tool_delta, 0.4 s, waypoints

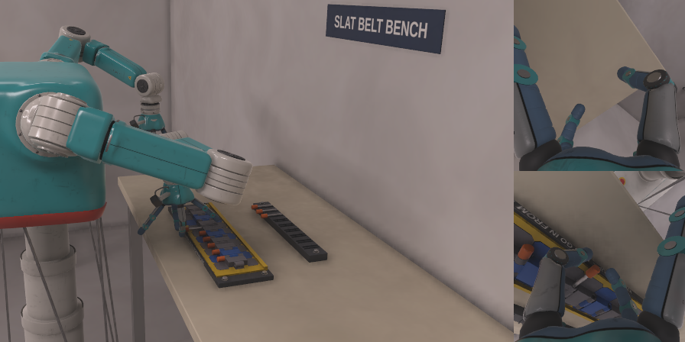R -175 559 1349, 7 100 2, -34 0 94, 28, tips 0 -20 123, 95 0 109, 0 21 123, -96 0 109. L -316 480 1776, 1 100 0, -93 1 -36, 62, tips 0 37 123, 97 0 108, 0 -38 123, -96 0 108. Base. Camera 586, 1 29 96, 100 -3 0

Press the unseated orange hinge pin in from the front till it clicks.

R503482495507500509501t500500500i501500499m500500500r500500500 Lt500500500i500500500m500500500r500500500
